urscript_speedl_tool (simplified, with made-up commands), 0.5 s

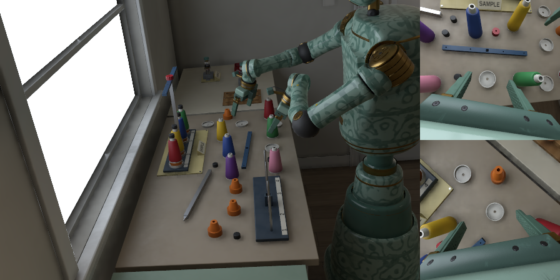R 51 843 1964, -27 94 22, 63 -1 78, 110. L 166 827 1720, -49 86 16, 32 1 95, 78. Base. Camera 936, -5 45 89, 99 11 0

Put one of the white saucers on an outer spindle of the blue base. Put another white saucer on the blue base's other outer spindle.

right: speedl(in_tool([-0.006, 0.001, 0.017, 0.00, 0.00, 0.00]), a=5)
right: rq_move(0)
left: speedl(in_tool([-0.011, 0.000, 0.017, 0.00, 0.00, 0.00]), a=5)
left: rq_move(74)
set_base([0.000, 0.000, 0.000])
